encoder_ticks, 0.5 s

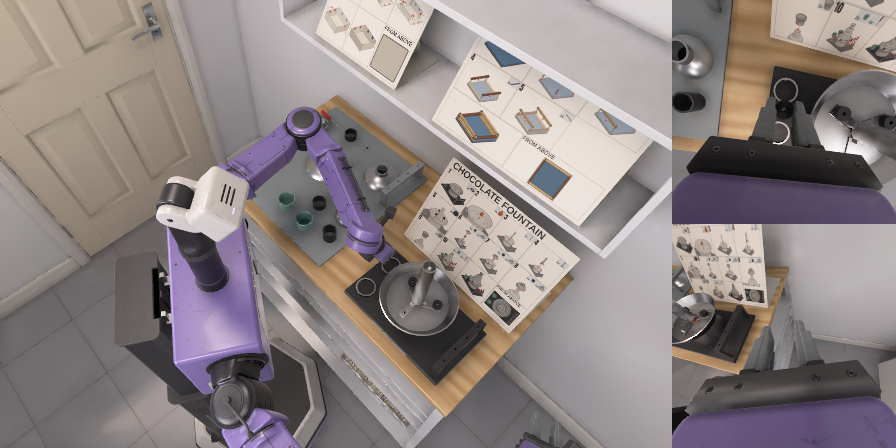R joints 111 65 64 65 135 66 -88, 660 -404 255, 55 64 -53, 76 -65 0, 31. L joints 100 36 81 119 35 114 75, 473 114 149, 37 22 -90, 50 -87 0, 25. Torso joints 778. Base. Camera 199 -490 1325, 12 52 -85, 98 -22 0
3311,2787,2777,2790,3588,2802,1051,31,3191,2461,2964,3402,2446,3340,2901,25,778,0,0,2048

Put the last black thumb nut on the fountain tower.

3312,2787,2777,2791,3588,2802,1051,31,3218,2089,3005,3094,2489,3517,3064,0,778,0,0,2048
